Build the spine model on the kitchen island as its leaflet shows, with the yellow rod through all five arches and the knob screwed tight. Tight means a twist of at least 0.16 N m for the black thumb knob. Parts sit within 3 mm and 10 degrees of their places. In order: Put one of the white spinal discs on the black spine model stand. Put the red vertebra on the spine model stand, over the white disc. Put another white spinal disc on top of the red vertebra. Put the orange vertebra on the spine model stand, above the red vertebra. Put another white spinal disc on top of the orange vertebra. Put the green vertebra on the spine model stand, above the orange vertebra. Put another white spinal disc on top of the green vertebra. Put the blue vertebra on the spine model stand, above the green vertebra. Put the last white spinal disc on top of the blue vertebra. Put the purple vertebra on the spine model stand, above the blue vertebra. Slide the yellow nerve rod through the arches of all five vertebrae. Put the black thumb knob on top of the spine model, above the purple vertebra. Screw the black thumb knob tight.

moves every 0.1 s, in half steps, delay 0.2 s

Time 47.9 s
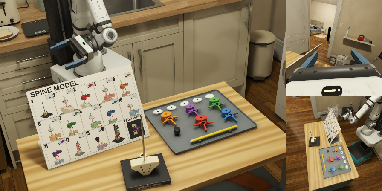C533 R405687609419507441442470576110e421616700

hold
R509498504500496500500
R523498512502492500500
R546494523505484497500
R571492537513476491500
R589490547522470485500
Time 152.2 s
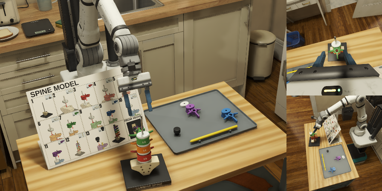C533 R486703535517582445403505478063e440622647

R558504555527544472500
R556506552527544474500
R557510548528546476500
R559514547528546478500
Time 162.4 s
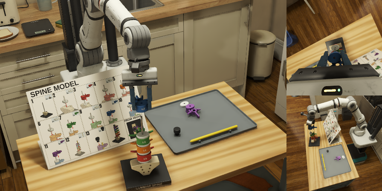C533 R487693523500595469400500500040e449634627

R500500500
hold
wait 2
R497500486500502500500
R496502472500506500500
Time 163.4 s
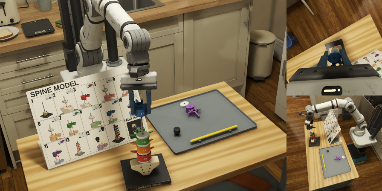C533 R486695518499595469400500503040e450637623

R500510500
hold
hold
R500512500
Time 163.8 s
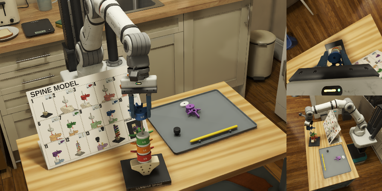C533 R486697517499595469400500503040e451638621

R500530500
R500550500
R500562500
R500562500
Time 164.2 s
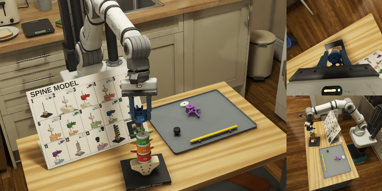C533 R486700517499595469400500503040e451638621

R500552500
R500536500
R500522500
hold
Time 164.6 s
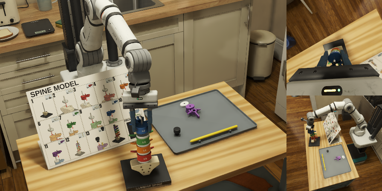C533 R486712517499595469400500503040e451639620

R500502500
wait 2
R500500500500500500514
R500500500500500500510
hold
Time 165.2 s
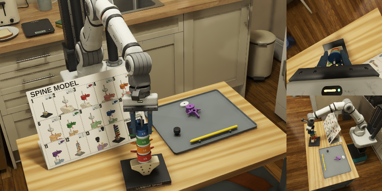C533 R486714517499595469400500503040e451639620

hold
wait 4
R501486514
R500472529
R500450549
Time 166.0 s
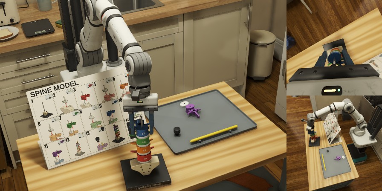C533 R486714517499595469400500503050e451640620

R501440565500500500514
R506438580496498503500
R511444594493498504500
R520462606487496507500
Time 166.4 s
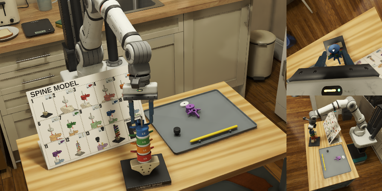C533 R487706526499595469400500503050e449633628

R526482615482496510500
R533502620478494513500
R539512619477492509500
R540522616476486505500
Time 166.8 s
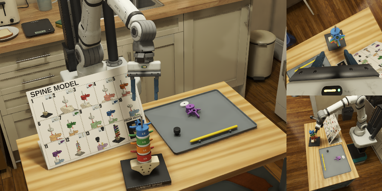C533 R491698546496592460400496501064e445623647

R542528614478482502500
R543536612482478500500
R547540611483476497500
R549546608487472495500
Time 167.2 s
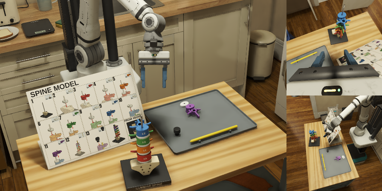C533 R499701570496584445401491493064e440618664

R551550608488470492500
R550556606492468491500
R552560606496468491500
R552566604502468491500
